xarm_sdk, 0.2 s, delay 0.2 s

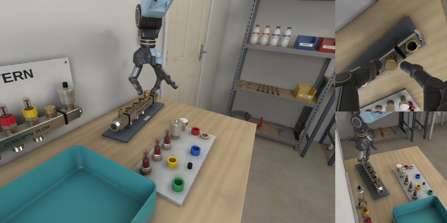R 875 -165 107, 0 0 -100, -44 -90 0, 38, tips 0 -32 176, 30 124 157, 0 29 178, -30 123 158. Camera 383 385 378, 50 -74 -45, -80 -59 7
arm.set_servo_cartesian([875.1, -164.8, 107.0, 179.8, -0.2, -26.0])
arm.set_gripper_position(210)
arm.move_thumb(0.0, -31.6, 175.7)
arm.move_index(30.3, 124.2, 157.2)
arm.move_middle(0.0, 29.4, 177.7)
arm.move_ring(-30.3, 123.4, 158.2)

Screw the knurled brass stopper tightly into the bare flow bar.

arm.set_servo_cartesian([876.0, -164.4, 108.6, 179.6, -0.1, 17.8])
arm.move_thumb(0.0, -31.3, 175.7)
arm.move_index(30.3, 123.9, 157.5)
arm.move_middle(0.0, 29.8, 177.3)
arm.move_ring(-30.3, 125.1, 157.0)
